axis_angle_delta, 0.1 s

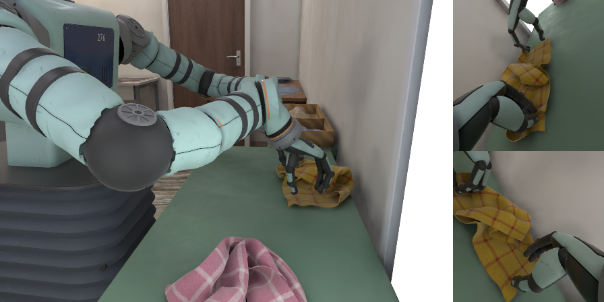R 546 -29 31, 3 1 -100, 93 36 3, 37, tips 13 15 105, 18 65 105, 3 64 105. L 511 157 12, 0 0 -100, -73 68 -1, 0, tips 13 -34 103, 17 -45 104, 4 -46 104. Base. Camera 489 -668 297, -15 95 -29, 99 15 -1

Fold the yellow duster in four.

right position: 0.1 0.1 -0.7; rotation: -0.01 0.03 -1.00 2.6; gripper: 3.7; thumb: 0.0 0.0 0.0; index: 0.0 0.0 0.0; middle: 0.0 0.0 0.0
left position: 0.0 0.0 -0.3; rotation: 0.69 0.71 0.14 0.1; thumb: 0.1 -1.0 -0.4; index: -0.1 0.8 -0.3; middle: 0.0 0.1 0.0
base: 0.0 0.0 0.0
